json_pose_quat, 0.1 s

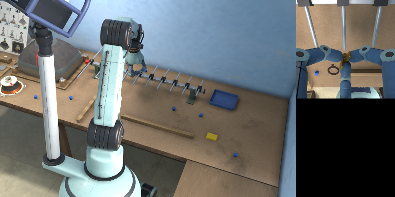R 452 99 859, 0 0 -100, -49 -87 0, 9, tips 0 -14 132, 11 6 132, -10 6 132. Base. Camera -751 -471 1915, 68 28 -68, 38 -92 0
{"arm": {"position": [0.452, 0.099, 0.859], "rotation": [0.001, 0.968, -0.251, -0.002], "gripper": 0.009, "thumb": [0.000, -0.014, 0.132], "index": [0.011, 0.006, 0.132], "middle": [-0.010, 0.006, 0.132]}, "base": [0.000, 0.000, 0.000]}

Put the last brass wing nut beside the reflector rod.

{"arm": {"position": [0.467, 0.158, 0.859], "rotation": [-0.004, 0.982, -0.189, -0.002], "gripper": 0.000, "thumb": [0.000, -0.008, 0.129], "index": [0.005, 0.001, 0.127], "middle": [-0.004, 0.002, 0.127]}}
